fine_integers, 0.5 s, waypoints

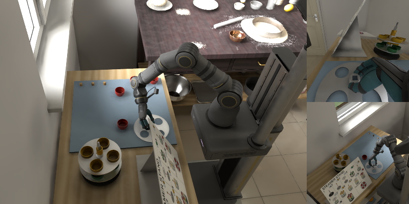R 389 -37 35, -52 30 -80, 51 86 0, 24, tips 13 20 105, 18 57 105, 3 58 105. Base. Camera 588 807 1095, -16 -68 -72, -99 15 8
38890,-3691,3478,-6641,-24184,-2175,2436,1283,2044,10473,1802,5727,10548,347,5752,10536,0,0,0

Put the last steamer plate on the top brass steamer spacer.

39081,-3570,6067,-6645,-24182,-2172,742,1305,3452,10135,1755,4711,10300,347,5159,10397,-1,-19,1
